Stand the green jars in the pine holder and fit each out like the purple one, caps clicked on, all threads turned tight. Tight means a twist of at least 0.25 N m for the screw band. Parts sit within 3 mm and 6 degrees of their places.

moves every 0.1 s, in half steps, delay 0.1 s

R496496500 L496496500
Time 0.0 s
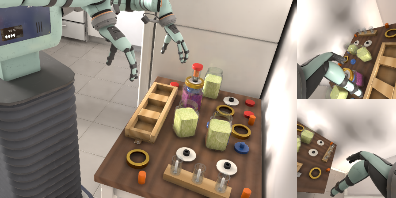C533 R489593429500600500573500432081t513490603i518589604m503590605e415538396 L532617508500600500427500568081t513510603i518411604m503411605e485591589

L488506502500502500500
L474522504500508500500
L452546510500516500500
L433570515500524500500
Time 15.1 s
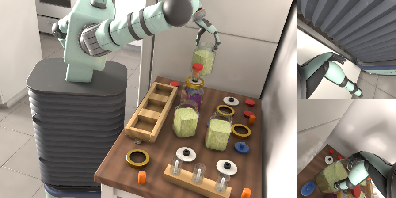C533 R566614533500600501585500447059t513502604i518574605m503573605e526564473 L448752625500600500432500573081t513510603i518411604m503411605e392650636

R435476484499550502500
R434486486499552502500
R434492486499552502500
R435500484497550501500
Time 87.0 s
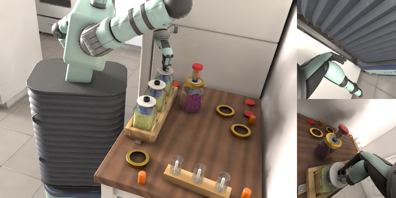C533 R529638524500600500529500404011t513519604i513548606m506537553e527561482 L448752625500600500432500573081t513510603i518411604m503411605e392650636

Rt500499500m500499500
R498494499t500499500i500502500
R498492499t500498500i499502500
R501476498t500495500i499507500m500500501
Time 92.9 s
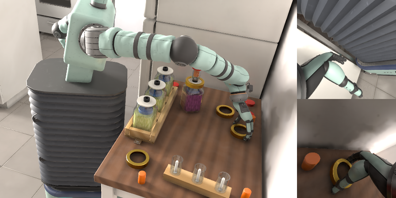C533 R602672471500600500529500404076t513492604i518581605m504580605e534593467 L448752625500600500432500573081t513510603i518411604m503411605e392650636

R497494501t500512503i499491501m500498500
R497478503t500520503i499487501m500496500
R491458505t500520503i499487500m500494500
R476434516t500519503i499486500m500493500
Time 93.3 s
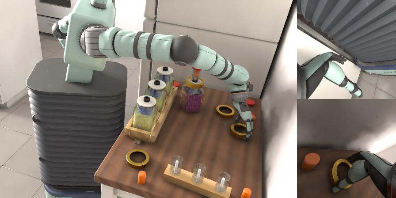C533 R602671471500600500529500404072t513494605i518579606m503579605e534592467 L448752625500600500432500573081t513510603i518411604m503411605e392650636

R457416530t500518502m500492500
R444408540
R438406544
R436406545
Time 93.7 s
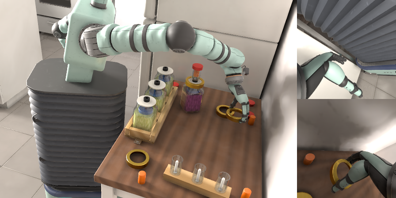C533 R594654477501600500530500404070t513495605i518578605m503578605e529579463 L448752625500600500432500573081t513510603i518411604m503411605e392650636

R436406545
R438406546
R435408547
R428416553
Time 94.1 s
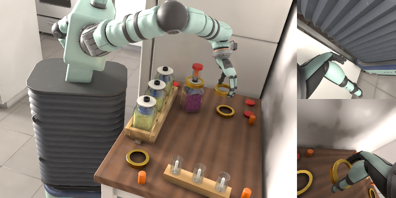C533 R580634487501600500530500404070t513495605i518578605m503578605e521564462 L448752625500600500432500573081t513510603i518411604m503411605e392650636

R422430557
R414456562
R407482567e494480519
R404494570e504488526
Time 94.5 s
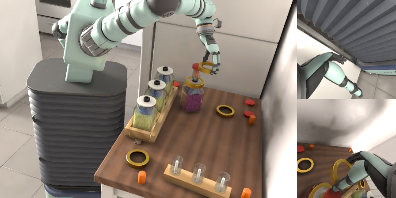C533 R563620499501600500530500404070t513495605i518578605m503578605e514554465 L448752625500600500432500573081t513510603i518411604m503411605e392650636

R404502570
R407518567
R413536563
R426548552t499518502i500486500
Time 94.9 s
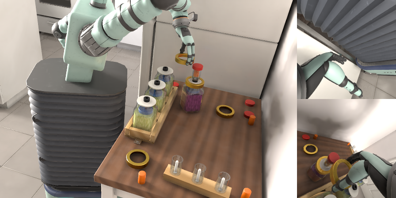C533 R543621515501600500530500404070t513495605i518578605m503578605e516552471 L448752625500600500432500573081t513510603i518411604m503411605e393650636

R442552541
R461544527
R477532514
R487516505
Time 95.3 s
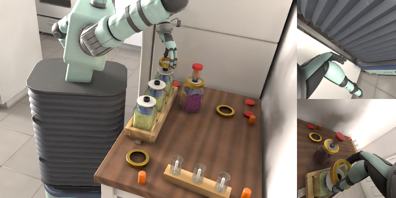C533 R530632524501600500529500404070t512495605i518577605m503578605e524557481 L448752625500600500432500573081t513510603i518411604m503411605e393650636

hold
hold
hold
R486494507
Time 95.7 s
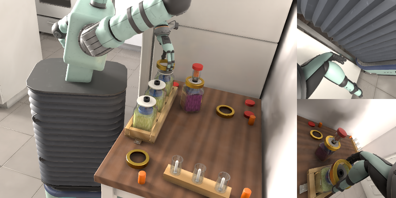C533 R529634525500600500529500404070t512495605i518577605m503578605e525559482 L448752625500600500432500573081t513510603i518411604m503411605e393650636

R472490516
R467492521
R467496521
R467496521
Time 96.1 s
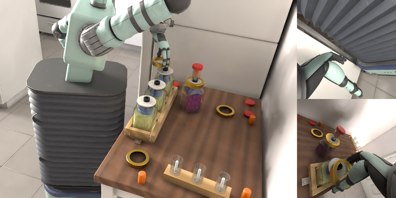C533 R524633528500600500529500404070t512495605i518577605m503578605e526558486 L448752625500600500432500573081t513510603i518411604m503411605e393650636

R468498519t502518502i499487500
R468498519
R467498521
R467498521
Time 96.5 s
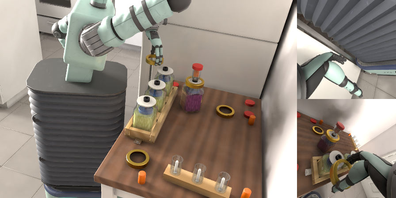C533 R517633534500600500529500404070t513495605i518577605m503578605e527559493 L448752625500600500432500573081t513510603i518411604m503411605e393650636

R471496518
R481496509
R493498501
hold
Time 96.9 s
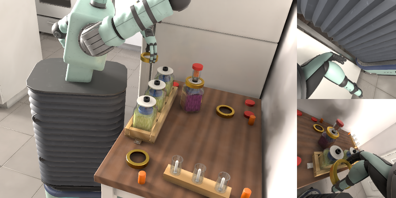C533 R512633537500600500529500404070t513495605i518577605m503578605e528560499 L448752626500600500432500573081t513510603i518411604m503411605e393650636

hold
R511498489
R524498480t499518502m501494499
R530498476
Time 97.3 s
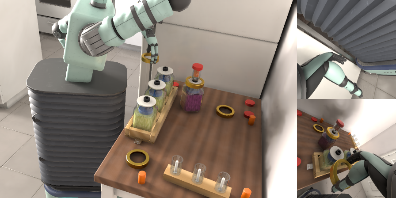C533 R514633536500600500529500404070t513495605i518577605m503578605e528560498 L448752625500600500432500573081t513510603i518411604m503411605e393650636

R530496476
R530496476
R528498475
R527498477
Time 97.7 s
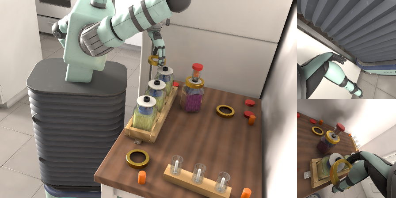C533 R521633531500600501529501404070t512495605i518577605m504578605e527559490 L448752625500600500432500573081t513510603i518411604m503411605e393650636

R529498477
R529502477
R526506478
R514504486
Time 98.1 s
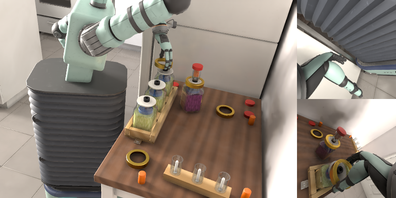C533 R527634527500600501529501404070t512495605i518577605m504578605e526558484 L448752625500600500432500573081t513510603i518411604m503411605e393650636

Rt501517502m500494500
hold
hold
hold
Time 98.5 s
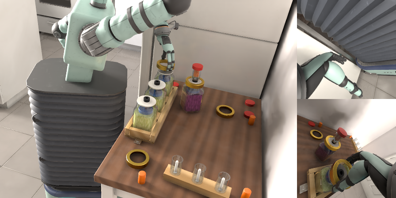C533 R529634525500600500529500404070t512495605i518577605m503578605e525559483 L448752625500600500432500573081t513510603i518411604m503411605e393650636

R500498496
R502502496
R501510498
R499516497
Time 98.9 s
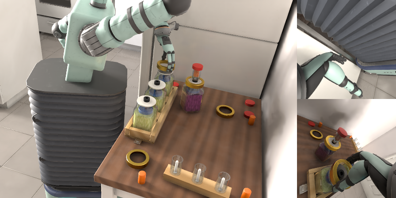C533 R529635525500600500529500404070t513495605i518577605m503578605e526559482 L448752625500600500432500573081t513510603i518411604m503411605e393650636

R498518499
R498516499
R497510497
hold
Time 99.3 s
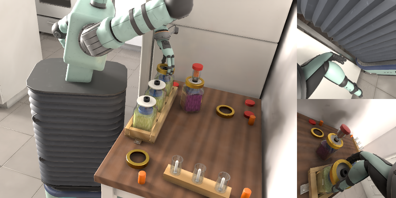C533 R529639525500600500529500404070t513495605i518577605m503578605e528562483 L448752625500600500432500573081t513510603i518411604m503411605e393650636

hold
R498498499
hold
R498496499500506500500t501516502i500488500m500495500
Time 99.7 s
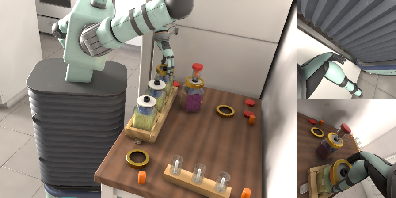C533 R529640525500600500529500404070t513495605i518577605m503578605e528562483 L448752625500600500432500573081t513510603i518411604m503411605e393650636

R499496497500530500500t501514502i500489500
R499496497500558500500t502513502i500490500m500496500
R497498497500582500500t502512502
R497498497500598500500t502511502i499491500
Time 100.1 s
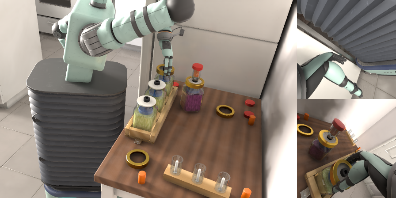C533 R529640524500600501498501400070t512495605i518577605m503578605e529564483 L448752625500600500432500573081t513510603i518411604m503411605e393650636

R497498497500604500500
R496498498500606500500i499491501
R496498498500606500500
R496498498500606500500t502510502m500496500
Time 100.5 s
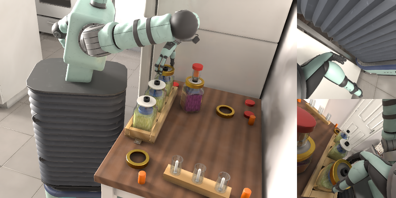C533 R529640524500600500428500431070t512495605i518578605m503578605e533576476 L448752625500600500432500573081t513510603i518411604m503411605e393650636

R498498499500606500500
R498498499500608500500
R498498499500608500500
R498498499500606500500
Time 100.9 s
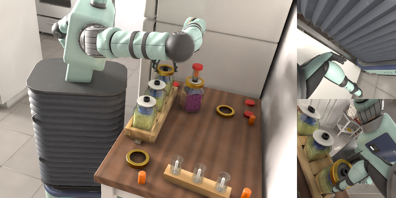C533 R528640524500600499400500505070t513495605i518578606m503579606e530588461 L448752625500600500432500573081t513510603i518411604m503411605e392650636

R498498499503606499500
R498498499503604499500
R498498499502592501500
R500498500502572501500
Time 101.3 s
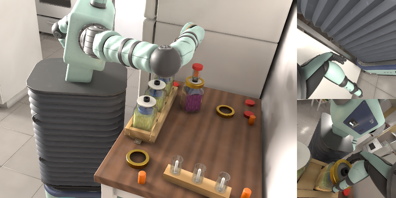C533 R528640525500600499433500574070t513495605i518578606m503579606e519593445 L448752625500600500432500573081t513510603i518411604m503411605e393650636

R500498500500542500500
hold
R499498497501502498500
hold
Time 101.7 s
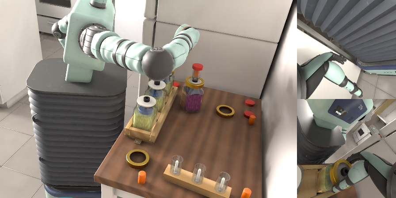C533 R528640525499600499455500589070t513495605i518578606m503579606e514592439 L448752625500600500432500573081t513510603i518411604m503411605e393650636

Rt501507501i500493500m500497500
Rt500502500i500498500m500499500
Rt500499500i500501500m500501500
Rt500498500i500501500m500501500
Rt500498500i500501501m500502500
Rt500498499i500501500m500502500
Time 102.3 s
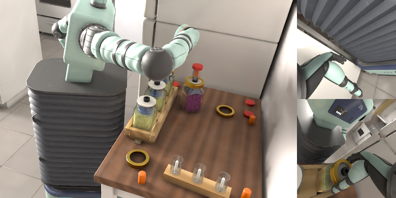C533 R528640525500600500455500589074t513494605i518581605m503581605e513592439 L448752625500600500432500573081t513510603i518411604m503411605e393650636

R501496498500496500500t500497499i500505500m500507500
R501490498500472500500t500497499i500508498m500508500
R501482498500446500500i500508498
R501480498500424500500i500503499
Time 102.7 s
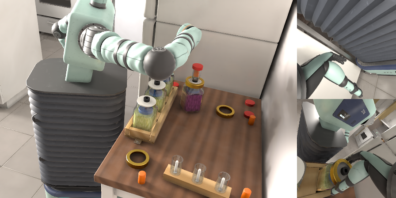C533 R528639524500600500442500581081t513491604i518588605m503588606e515593440 L448752625500600500432500573081t513510603i518411604m503411605e393650636

R500480500500408500500t500499500
R499486502500402500500
R499494502498402499500
R497498501498402499500e539466573
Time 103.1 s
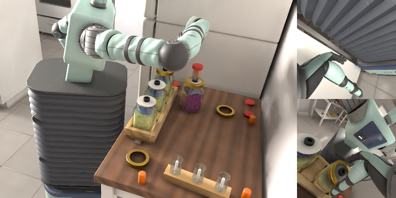C533 R529636524500600500403500525081t513490603i518589604m503590605e525591452 L448752625500600500432500573081t513510603i518411604m503411605e393650636

R497498501500402500500
R497496501501402498500
R498496499501402498500
R498498499500400500500
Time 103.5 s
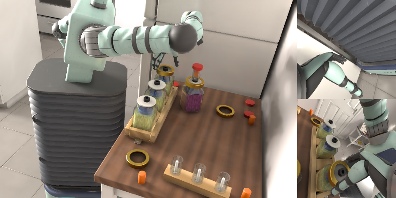C533 R529636525500600500412500452081t513490603i518590604m503590605e532583468 L448752625500600500432500573081t513510603i518411604m503411605e392650636

R497498501500400500500
R497496501501402498500
R498496499501402498500
R498500499500402500500
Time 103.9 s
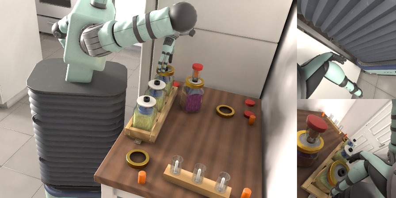C533 R529636525500600500470501405081t513490603i518590604m503590605e532571479 L448752625500600500432500573081t513510603i518411604m503411605e392650636

R498506499500406500500
R498514499500418500500
R496518498500434500500
R498512499500464500500
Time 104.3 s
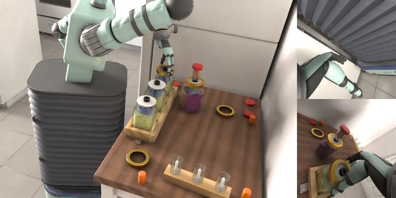C533 R529638525500600500530500405081t513490603i518590604m503590605e528563483 L448752625500600500432500573081t513510603i518411604m503411605e392650636

R498502499500490500500
R498498499
hold
Rt500503501i500497501m501497500
Rt500505501i500495501m501495500
R499500497t500506501
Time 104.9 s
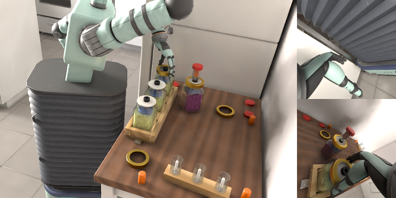C533 R529640525500600500545500411081t513490603i518589604m503589605e528562483 L448752625500600500432500573081t513510603i518411604m503411605e392650636

Rt500505501i500494501m500496500
R498496499t500505500i500495500m500496500
Rt499500500i500495500m500495500
Rt500499500i500498500m500495500
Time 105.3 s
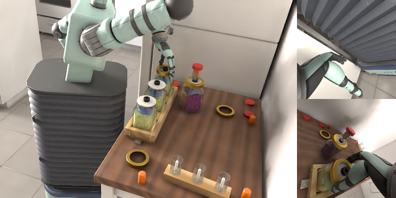C533 R529640525500600500545500411074t513496605i518582606m504584605e528562483 L448752625500600500432500573081t513510603i518411604m503411605e392650636

Ri500501500m500495500
R496496498500504500500t500501500i500499500m499500500
R496498498500526500500t500507501i499495501m500499500
R498498499501554498500t500512502i499492501m500498500
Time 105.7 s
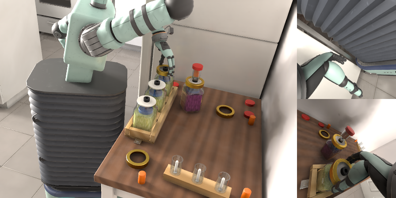C533 R529640525500600500544500410074t513494604i518581605m504580605e528562483 L448752625500600500432500573081t513510603i518411604m503411605e392650636

R498498499500578500500t501514502i499491501m500495500
R499498497500592500500i500491501
R499498497500596500500
R499500497500598500500t501511501
